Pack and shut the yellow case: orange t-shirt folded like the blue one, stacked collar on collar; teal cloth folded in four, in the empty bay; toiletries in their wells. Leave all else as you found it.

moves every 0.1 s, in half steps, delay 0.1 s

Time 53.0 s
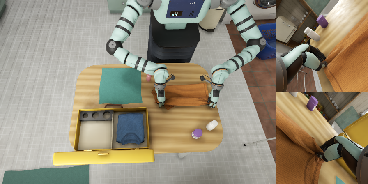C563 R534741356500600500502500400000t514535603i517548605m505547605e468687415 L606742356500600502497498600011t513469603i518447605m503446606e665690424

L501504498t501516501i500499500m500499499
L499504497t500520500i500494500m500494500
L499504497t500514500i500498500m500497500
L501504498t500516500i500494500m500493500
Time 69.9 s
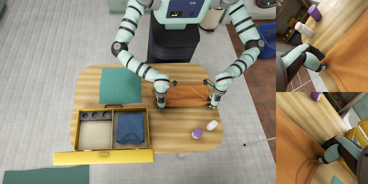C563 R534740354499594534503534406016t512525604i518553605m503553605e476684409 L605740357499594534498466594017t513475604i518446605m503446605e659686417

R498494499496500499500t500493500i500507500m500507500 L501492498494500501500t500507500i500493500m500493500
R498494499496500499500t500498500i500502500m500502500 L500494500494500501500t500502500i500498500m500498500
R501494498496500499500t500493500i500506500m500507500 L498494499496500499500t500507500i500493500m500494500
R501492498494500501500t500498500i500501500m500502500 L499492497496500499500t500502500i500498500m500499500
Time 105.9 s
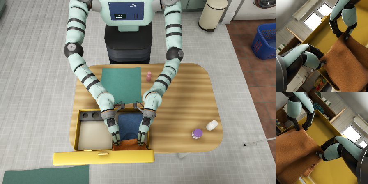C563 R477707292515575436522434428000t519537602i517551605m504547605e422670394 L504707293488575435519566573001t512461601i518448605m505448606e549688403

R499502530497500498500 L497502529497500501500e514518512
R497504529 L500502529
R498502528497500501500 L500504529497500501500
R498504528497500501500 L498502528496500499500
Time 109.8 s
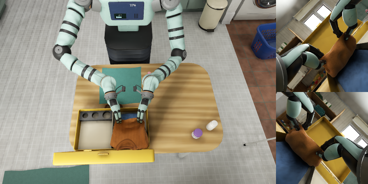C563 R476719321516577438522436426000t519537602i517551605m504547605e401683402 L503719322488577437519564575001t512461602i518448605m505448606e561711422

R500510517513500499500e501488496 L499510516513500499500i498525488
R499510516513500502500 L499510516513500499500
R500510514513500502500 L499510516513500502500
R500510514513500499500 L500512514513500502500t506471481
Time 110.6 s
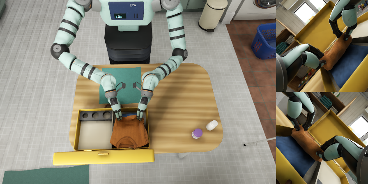C563 R476726328515588454523452415000t519536602i517551605m504547604e400680401 L503726328487588453519548586001t512462602i519449605m505448606e563711423

R499512512513500499500 L499512512514500500500
R499514512514500500500 L499514512514500500500
R499512512514500500500 L499512512514500500500
R499510512514500500500 L500512510514500500500
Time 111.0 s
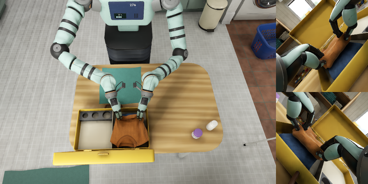C563 R476729330515592463523461411000t519536602i517551605m504547604e400679401 L503730331487592462519539590001t512462602i519449605m505448606e563710422

R500510510513500502500t500531480 L500510510514500500500
R500508507512500501500 L500506507512500501500
R501504506507500500500 L499504504509500501500
R499500504504500501500
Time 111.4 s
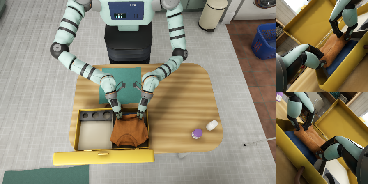C563 R476732332515595472523469408000t519536603i517550605m504546604e401677400 L503732332487595471518531593001t512462602i519449605m505448606e563709421

L501498503
hold
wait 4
R502498504503500499500 L501498506503500499500
R503498507 L502500508t506471481i498524488
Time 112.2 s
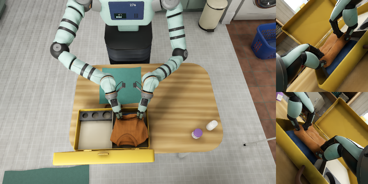C563 R476733332515595474523471407000t519536603i517550605m504546604e401677400 L503733333487595473518529594001t512462602i519449605m505448606e563709421

R500498507503500499500t498524487i500480491m500492496 L502498508504500501500t505478488i498520491m499511495
R499498509504500501500t495506497i500491497m499499499 L502496508504500501500t502496498i499508497m499505498
R500496507504500501500t494491502i501502500m499506501 L500496507504500501500t501511502i500499500m499499500
R500494507504500501500t494492502i502500500m499505501 L500496507504500501500t502511502m500500499
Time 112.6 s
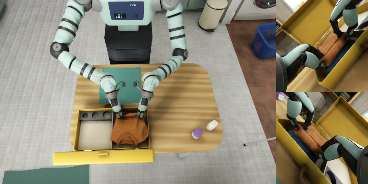C563 R476733334515596476523473406002t518534603i516551605m504547604e401676400 L503733334487596476518527595003t511464602i518449605m503448606e563709421

R501494506504500501500t494486501i502507500m500510501 L499494504506500499500t502517502i500493501m500494500
R501492506506500499500t496492500i501503500m500503500 L499492504t501508501i500497500m500498500
R499490504506500499500t499492500i500507500m500506500 L499490504504500501500t500508500i500493500m500493500
R499490504504500501500t500499500i500502500m500501500 L501490506504500501500t499501500i500498500m500498500
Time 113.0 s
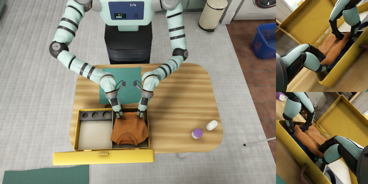C563 R476732334515597480523477405021t512522604i518555605m503555605e401675399 L503732335487597479518523596021t513478604i518445605m503445605e563709421

R500490507504500501500t501495500i500506500m500506500 L501490506504500501500t500505500i500493500m500493500
R500488507504500501500t501499500i500502500m500502500e502484494 L501488506504500501500t500501500i500498500m500498500
R500486507504500501500t501494500i500507500m500507500 L498486506504500501500t500507500i500493500m500493500
R500484507504500501500t500498500i500502500m500502500 L500484507504500498500t500502500i500498500m500498500
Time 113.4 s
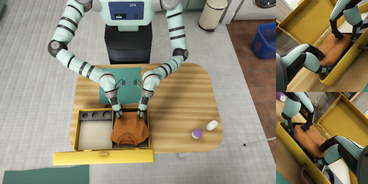C563 R476730335514598483523480405028t512519605i518560605m503560605e401672399 L503730336486598483518520596030t513482604i518439605m503440605e563708420

R500482507504500501500t500493500i500506500m500507500 L499482509504500501500t500507500i500494500m500493500
R499480509506500499500t500498500i500501500m500501500 L499480509504500501500t500502500i500499500m500498500
R500476507507500500500t500493500i500506500m500506500 L500476507506500499500t500506500i500494500m500494500
R501474506507500500500t500498500i500502500m500501500 L500474507508500498500t500502500i500498500m500499500
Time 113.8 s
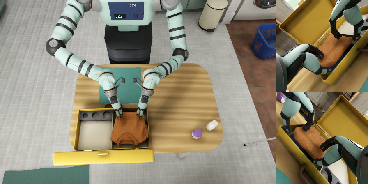C563 R476727337515598487523484404038t512514605i518564605m503565605e400669398 L503727337487598486518516597040t513487604i518435605m503434605e563707419

R499476504506498502500t500496500i500505500m500505500 L501476503507502497500t500504500i500496500m500497500
R497478501504494505500t500499500i500501500m500502500 L503478499505506496500t500502500
R496474499506490509500t500497500i500503500m500503500 L506474499506510492500t500502500i500498500m500498500
R494468498507488512500 L507468497507512490500t500502500i500498500m500498500
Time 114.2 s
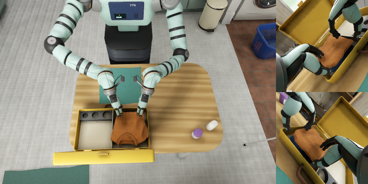C563 R476722337512599492526489404046t512511605i518568605m503569605e400664397 L504722338489599491522511597047t513490604i518431605m503431605e562704416

R489466495507486514500i500502500m500502500 L511464495508514488500
R488464492508484513500t500498500 L513462495509516487500
R487462491508482510500i500501500 L514464493508516488500t500501500
R482466488508482510500 L518466491508518491500
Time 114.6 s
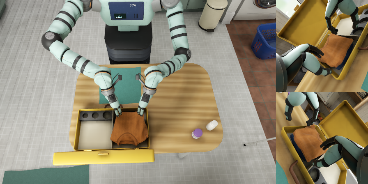C563 R473715336503600499538498408050t512508605i518570605m503570605e401657396 L506715336497600498533502594050t512492604i518429605m503430605e563697411

R478468483507480507500 L523468484507520493500
R476470481507480504500 L526470479506520495500
R473474479507482504500 L526474479507520497500
R476478479505482503500 L525478481507518497500
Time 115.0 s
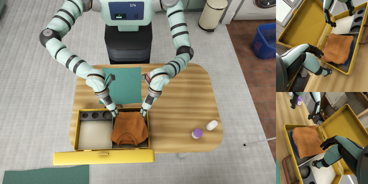C563 R467708331497600505553506415051t512508605i518571605m503571605e400653396 L512708332503600505549494587050t512492605i518429605m503430605e564688406

R481484482503486502500 L521482483504512498500
R485488487503490502500 L515486488504508498500
L509492497501504498500
hold
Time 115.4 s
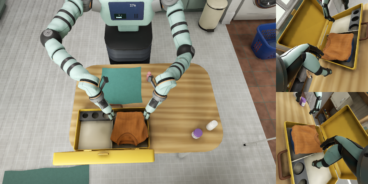C563 R464706327495600507559509420051t512508605i518571605m503571605e401653396 L516706329505600507555491583050t512492605i518429605m503430605e563684404

L501496503
hold
B501500500
B508500501
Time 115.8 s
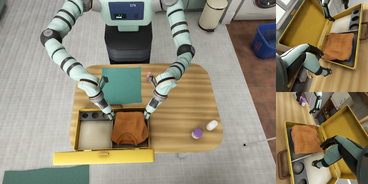C563 R464706327495600507559509420051t512508605i518571605m503571605e401653396 L516706329505600507555492583050t512492605i518429605m503430605e563684404

B518500502
B524500502
B521500502
hold
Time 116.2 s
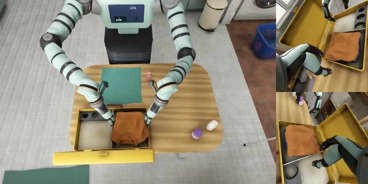C563 R465706319495600507560509420051t512508605i518571605m503571605e402653389 L517706320505600507554491583050t512492605i518429605m503430605e563684397

hold
hold
hold
R499502497
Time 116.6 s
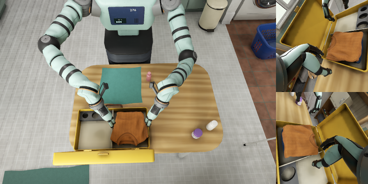C563 R465705319495600506560508420051t512508605i518571605m503571605e401652387 L517705321505600506554492584050t512492605i518429605m503430605e564684395

hold
hold
hold
hold
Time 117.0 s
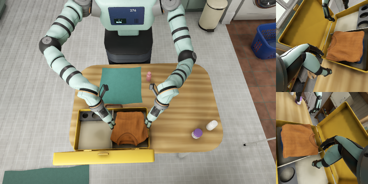C563 R465707317495600508560509420051t512508605i518571605m503571605e402653386 L517707319505600507554491584050t512492605i518429605m503430605e564684395

hold
Rt501500500i500501500
Rt516508501i500509499m500505501
Rt538528493i502524494m500518501
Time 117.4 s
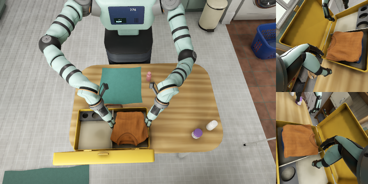C563 R465706318495600507560508420051t513508605i518571605m503571605e402653387 L517706320505600507554492584050t512492605i518429605m503430605e564684395

Rt546548479i503540483m500538495
Rt530560465i504536482m500548483
Rt498558462i503525483m501538480
Rt486538473
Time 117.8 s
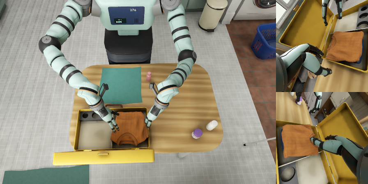C563 R465706318495600507560509420037t562568575i522615588m503620594e402653387 L517706320505600507554492584050t512492605i518429605m503430605e564684395

Rt488518487i500505495m500507494
Rt495502499i497492508m500494505
Rt497488508i492466522m499459518
Rt490475512i492438523m500422503
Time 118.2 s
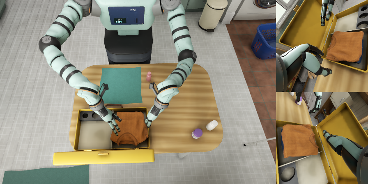C563 R465706318495600507560509420021t549585564i521615588m504622592e402653387 L517706320505600507554491584050t512492605i518429605m503430605e564684395

Rt480465507i496433512m502421470
Rt473462497i499455502m502451461
Rt480474496i501478497
Rt489486496i500494499m500497491
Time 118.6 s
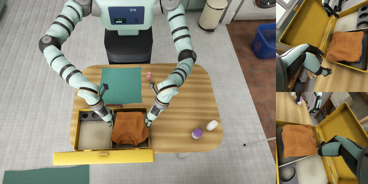C563 R465706318495600507560509420000t527548571i514547607m505538570e402653387 L517706320505600507554492584050t512492605i518429605m503430605e564684395

Rt494494497i500497499m500499495
Rt498498498i500497499
R502500508497504498500t498498499i500497499
R503504514491510496500
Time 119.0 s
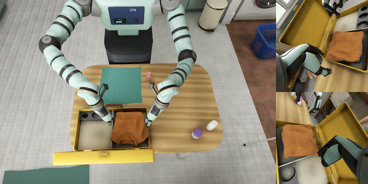C563 R465706319496600506559507419000t519538568i514542605m505536563e401653387 L517706320505600507554492584050t512492605i518429605m503430605e564684395

R504510519487514494500m500500499
R505518525486516493500
R504526527481518492500
R505534525480522491500
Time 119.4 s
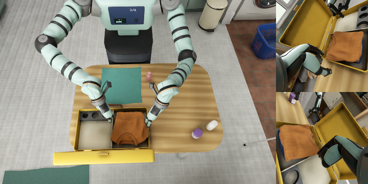C563 R466711323501600494548495413000t518537568i514541605m505536562e395654389 L517706320505600507554492584050t512492605i518429605m503430605e564684395

R508542524481522489500
R504544522481522489500
R504546519480520491500
R503550517481518492500
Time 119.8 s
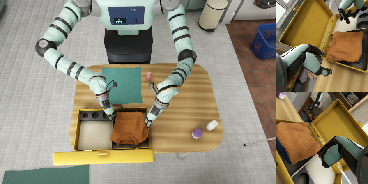C563 R467720326506598481534480408000t518537568i514541605m505536562e393662391 L517706320505600507554491584050t512492605i518429605m503430605e564684395

R504552512489510495500
R502550508e508538506
R500542507498500499500e511526502
R499532504
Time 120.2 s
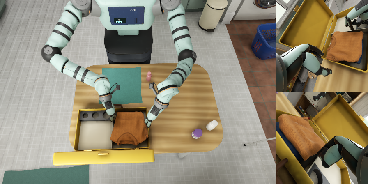C563 R468731328508596474528473408000t518537568i514541605m505536562e393674393 L517706320505600507554492584050t512492605i518429605m503430605e564684395

R502520501
R501512498
R499508494
R500508493
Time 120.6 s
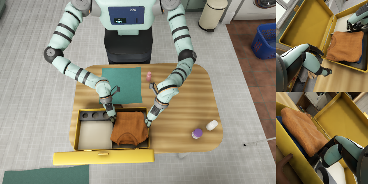C563 R468736327508596474528472408000t518537568i514541605m505536562e394678394 L517706320505600507554492584050t512492605i518429605m503430605e564684395

R499504487
R501498481
R503496478
R501496477
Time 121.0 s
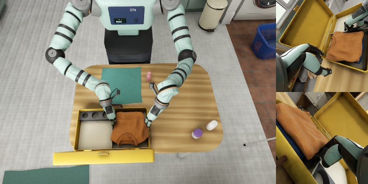C563 R468738323508596474528473408000t518537568i514541605m505536562e397678393 L517706320505600507554491584050t512492605i518429605m503430605e564684395

R500496476
R502496475
R502496475
R501496477
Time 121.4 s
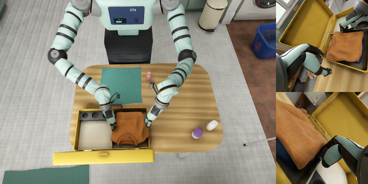C563 R468738318508596474528473408000t518537568i514541605m505536562e400677391 L517706320505600507554492584050t512492605i518429605m503430605e564684395

R501496477
R501494477
R503494478e525490488
R503496478
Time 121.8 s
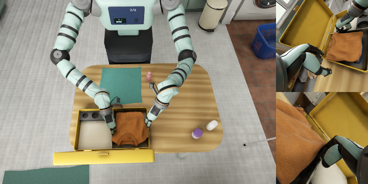C563 R469737311508596474528473408000t518537568i514540605m505536562e405676389 L517706320505600507554491584050t512492605i518429605m503430605e564684395

R503496478
R506494480
R507494483
R507494486
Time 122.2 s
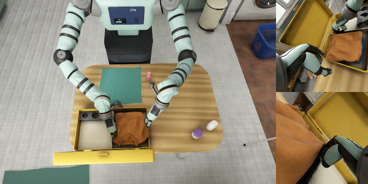C563 R470737306508596474528473408000t518537568i514540605m505536562e408675388 L517706320505600507554492584050t512492605i518429605m503430605e564684395

R506496487
R504496493
R503496499i500499500
hold
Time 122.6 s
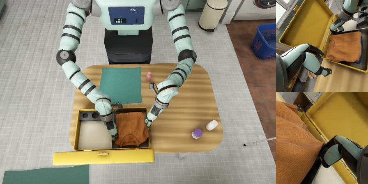C563 R471737304508596474528472408000t518537568i514540605m505536562e412675387 L517706320505600507554492584050t512492605i518429605m503430605e564684395

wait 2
Ri500501500
R498496503
R491492506i500501500
R486488507
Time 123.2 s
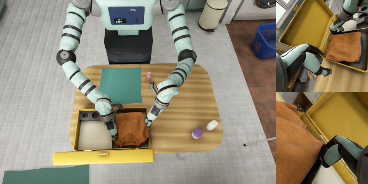C563 R471737304508596474528472408000t518537568i515539604m505536562e412675387 L517706320505600507554492584050t512492605i518429605m503430605e564684395

R486486510i500501501
R489486509
R493484510
R493480510
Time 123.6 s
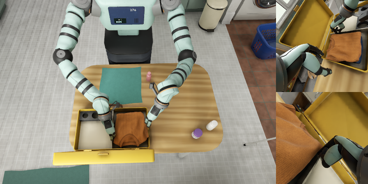C563 R468735305508596473528472408000t518537568i515539604m505536562e408673387 L517706320505600507554492584050t512492605i518429605m503430605e564684395

R495476511
R498474513502500501500
R495472514504496501500i500501500
R492468516508492503500
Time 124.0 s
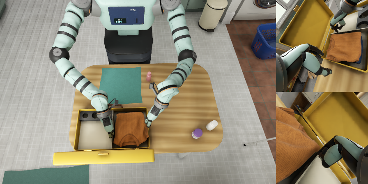C563 R467730307508596474528473408000t518537568i515540604m505536562e405671388 L517706320505600507554492584050t512492605i518429605m503430605e564684395

R484460520514488505500
R482450526517484507500e485432497
R481446531519480508500
R480448533520478509500
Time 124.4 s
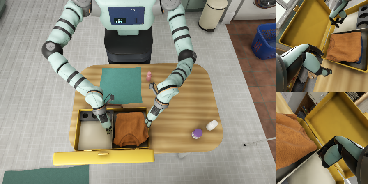C563 R464722311506598483537482409000t518537568i515540604m505536562e400660387 L517706320505600507554491584050t512492605i518429605m503430605e564684395

R480452530521476512500
R483454529519476511500
R485460529518476510500
R486468524516478508500
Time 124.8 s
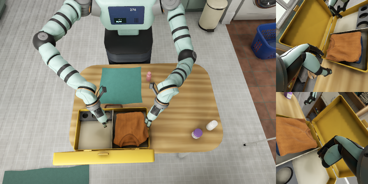C563 R460712318500600498553498415000t518537568i515540604m505536562e396649389 L517706320505600507554491584050t512492605i518429605m503430605e564684395

R489478519512484508500
R493484514507490504500
hold
R499496504503498499500
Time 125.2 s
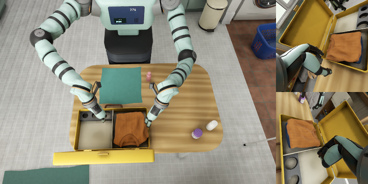C563 R457707322495600506563508423000t518537568i515540604m505536562e395646390 L517706320505600507554491584050t512492605i518429605m503430605e564684395

hold
hold
L496496502497506501500
L490496500493512500500t500499500
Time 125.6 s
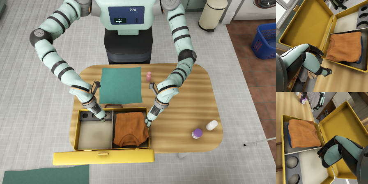C563 R457707322495600507564509423000t518537568i515540604m505536562e395647390 L517706320505600507554491584050t512492605i518429605m503430605e564684395

L486498500491516499500t500495500i500503500m500502500
L482502498489522498500t500498500i500502500
L479506495487528498500t500494500i500504500
L477508494484530499500t501487498i500508499m500505499
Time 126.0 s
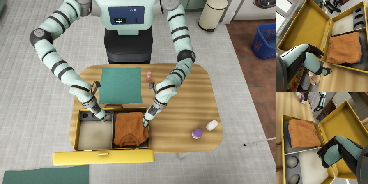C563 R457707322495600507564509423000t518537568i515540604m505536562e395647390 L514706319506600500564496576046t513490605i518431605m503431605e563685395

L477510491484530499500t500497500i500502500m500501500
L480514491484530499500t500493499i500506499m500505499
L480518491483530500500t500506501i500498501m500500501
L481522489484530499500t500503500i500499500m500501500
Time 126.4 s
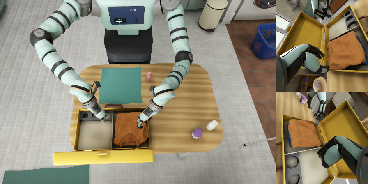C563 R457707322495600507564509423000t518537568i515540604m505536562e395647390 L509710316506599487581503559035t513483604i518436605m503434605e560687395

L482524488484530499500
L482526488484530499500t500501500i500501500m500502500
L483530486482530498500t500499500
L483532486484530499500
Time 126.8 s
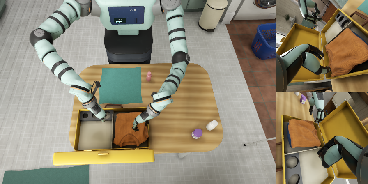C563 R457708322495600507564509423000t518537568i515540604m505536562e395647390 L505716312502596474592509538038t513486604i518435605m503435605e556688395

L486540485488520499500t500495500i500503500
L487546487493510500500t500499500i500501500
L490544490497506498500
L495538494498502499500t500502500i500499500
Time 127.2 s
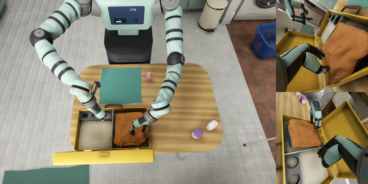C563 R457708322495600507564509423000t518537568i515540604m505536562e395647390 L501727307497594465597511521033t513483604i518438605m503436605e547688394

L499524497
L502508501
L505506503
L505510503
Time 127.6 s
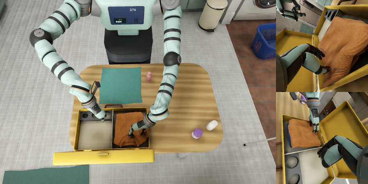C563 R457707322495600507564509423000t518537568i515540604m505536562e395647390 L500732306497594465597510521035t513484604i518437605m503436605e545687394

L503512502
L502512504
L504510505
L505512503
